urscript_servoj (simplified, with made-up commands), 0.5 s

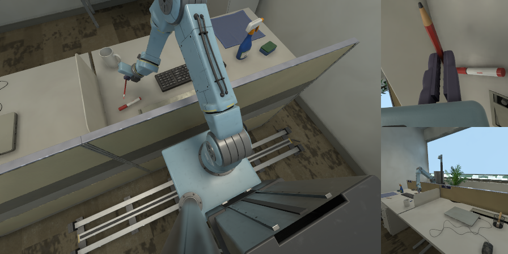R joints 3 50 22 110 -51 -28 -89, 612 235 115, 42 65 -63, -7 -67 -74, 6. Torso joints 513. Base. Camera -8 160 726, 35 -16 -92, -42 -91 0
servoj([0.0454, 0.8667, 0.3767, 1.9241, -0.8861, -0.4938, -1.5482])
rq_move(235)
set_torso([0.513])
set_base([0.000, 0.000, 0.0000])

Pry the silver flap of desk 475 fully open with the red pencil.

servoj([0.2263, 0.9632, 0.4729, 1.8339, -1.5250, -0.7013, -1.2308])
rq_move(254)
